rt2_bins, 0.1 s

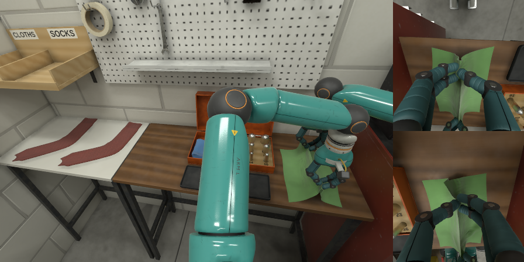R 627 -53 67, 4 -3 -100, -7 -100 2, 0, tips 0 -6 143, 12 5 145, -12 6 144. L 456 -46 68, 0 -2 -100, 7 100 -2, 0, tips 0 6 143, 12 -7 145, -12 -6 145. Base. Camera 8 232 596, 78 17 -61, 16 -98 -7

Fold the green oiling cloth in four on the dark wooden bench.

0 127 131 135 128 128 128 255 128 128 128 128 128 128 128 128 128 126 131 135 128 128 128 255 128 128 128 128 128 128 128 128 128 128 128 128
